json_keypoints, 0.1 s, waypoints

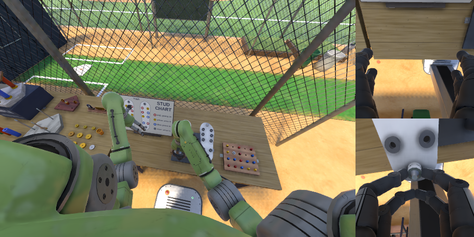R 334 46 191, -14 1 -99, -12 -99 0, 15, tips 19 -15 145, 18 16 145, -18 5 141, -18 -4 141. L 397 352 286, 0 0 -100, 0 -100 0, 126, tips 18 74 147, 18 -74 147, -18 -74 147, -18 74 147. Base. Camera 103 14 918, 56 10 -82, 18 -98 0
{"right": {"points": [351.0, 44.7, 310.1, 335.9, 63.4, 191.3, 331.8, 28.9, 191.5], "thumb": [18.7, -15.1, 144.7], "index": [18.4, 15.7, 145.4], "middle": [-18.4, 4.6, 140.8], "ring": [-18.4, -4.2, 141.2]}, "left": {"points": [397.1, 351.9, 405.6, 396.9, 279.0, 285.5, 397.1, 425.1, 285.6], "thumb": [18.4, 74.0, 146.6], "index": [18.4, -74.1, 146.5], "middle": [-18.4, -74.1, 146.5], "ring": [-18.4, 74.1, 146.5]}, "base": [0.0, 0.0, 0.000]}

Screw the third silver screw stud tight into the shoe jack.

{"right": {"points": [351.2, 43.7, 311.7, 339.9, 59.5, 192.9, 331.8, 41.1, 192.9], "thumb": [18.7, 22.5, 120.0], "index": [18.4, -36.4, 103.4], "middle": [-18.4, -34.4, 107.8], "ring": [-18.4, 35.4, 108.0]}, "left": {"points": [396.8, 350.9, 405.8, 396.7, 278.1, 285.7, 396.9, 424.2, 286.0]}, "base": [0.2, 0.3, 0.000]}
